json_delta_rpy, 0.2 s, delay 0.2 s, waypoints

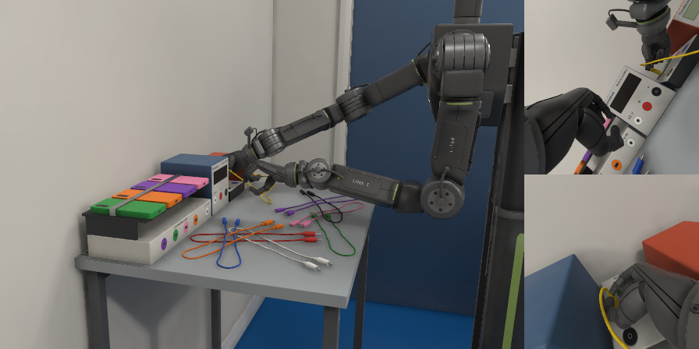R 720 29 894, 40 77 -50, 84 -52 -15, 0, tips 15 31 90, 16 46 92, 5 37 56, -9 35 50, -18 34 45. L 570 171 907, 74 20 -64, -67 22 -71, 7, tips 15 -26 91, 15 -53 92, 5 -36 62, -9 -34 56, -18 -33 50. Base. Camera 174 1392 1255, 27 -93 -24, -96 -28 1

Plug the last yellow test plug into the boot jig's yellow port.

{"right": {"position": {"x": -0.9, "y": -0.2, "z": -7.0}, "rotation": {"roll": -2.6, "pitch": -0.3, "yaw": 0.0}, "thumb": {"thumb_x": 0.4, "thumb_y": 3.3, "thumb_z": -1.3}, "index": {"index_x": 0.0, "index_y": -4.1, "index_z": -2.3}, "middle": {"middle_x": 0.0, "middle_y": 0.1, "middle_z": -0.2}, "ring": {"ring_x": -0.1, "ring_y": 0.3, "ring_z": -0.1}, "little": {"little_x": 0.5, "little_y": 0.1, "little_z": 0.1}}, "left": {"position": {"x": 0.5, "y": -0.4, "z": -0.4}, "rotation": {"roll": -0.2, "pitch": -0.1, "yaw": -0.4}, "grip": 0.09, "thumb": {"thumb_x": 0.0, "thumb_y": -0.1, "thumb_z": -0.9}, "index": {"index_x": 0.2, "index_y": -0.4, "index_z": -0.9}, "middle": {"middle_x": -0.1, "middle_y": -0.2, "middle_z": -0.6}, "ring": {"ring_x": -0.1, "ring_y": 0.1, "ring_z": -1.0}, "little": {"little_x": 0.4, "little_y": -0.5, "little_z": -0.3}}, "base": {"forward": -0.2, "left": 0.1, "turn_left": 0.0}}
